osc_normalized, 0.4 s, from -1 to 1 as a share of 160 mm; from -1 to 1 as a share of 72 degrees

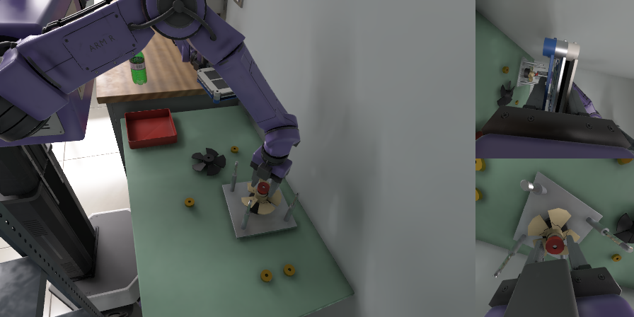R 558 -243 106, 0 0 -100, -64 77 0, 47. L 529 210 203, 44 -90 -1, 1 0 100, 36. Base. Camera 288 -655 696, 27 64 -71, 96 -27 13

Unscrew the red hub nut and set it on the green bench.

[0.000, 0.000, 0.000, 0.000, 0.000, -0.034, 0.86, 0.000, 0.000, 0.000, 0.000, 0.000, 0.000, 1.00, 0.000, 0.000, 0.000]
